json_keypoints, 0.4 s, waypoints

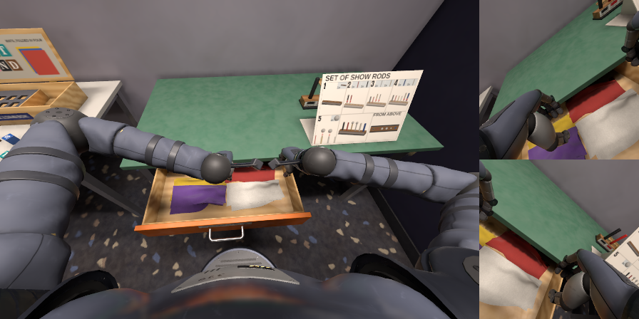R 439 -190 869, 0 0 -100, 100 3 0, 32, tips 15 23 124, 21 70 126, 4 71 125, -13 70 122, -27 73 109. L 434 17 869, 0 -6 -100, -100 -2 0, 33, tips 15 -23 125, 21 -71 125, 4 -71 125, -12 -71 122, -28 -73 110. Base. Head -3 54. Camera 123 -4 1381, 58 -3 -81, -5 -100 0
{"right": {"points": [438.6, -189.1, 988.7, 412.7, -190.2, 868.7, 464.6, -188.8, 868.7], "thumb": [15.1, 23.3, 124.2], "index": [21.2, 70.0, 125.6], "middle": [3.9, 70.6, 125.2], "ring": [-12.7, 70.4, 122.1], "little": [-27.2, 73.2, 109.3]}, "left": {"points": [433.9, 24.4, 988.6, 408.0, 16.5, 868.7, 460.8, 17.4, 868.9], "thumb": [15.0, -22.8, 124.6], "index": [21.0, -70.6, 125.0], "middle": [3.9, -70.6, 125.0], "ring": [-12.4, -70.8, 121.6], "little": [-27.7, -73.0, 109.5]}, "base": [0.0, 0.0, 0.000], "head": [-0.053, 0.947]}

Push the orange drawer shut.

{"right": {"points": [438.6, -189.1, 988.6, 412.4, -190.3, 868.6, 464.9, -188.9, 868.6], "thumb": [15.1, 23.5, 124.2], "index": [21.2, 70.6, 125.8], "middle": [3.9, 71.0, 125.0], "ring": [-12.7, 70.5, 122.1], "little": [-27.2, 72.3, 109.6]}, "left": {"points": [433.8, 24.2, 988.4, 408.1, 16.4, 868.5, 460.5, 17.3, 868.7], "thumb": [15.0, -22.9, 124.6], "index": [20.6, -69.9, 125.2], "middle": [3.8, -70.1, 125.1], "ring": [-12.8, -70.4, 121.4], "little": [-27.4, -72.4, 109.3]}, "base": [-42.4, 0.0, -0.001]}
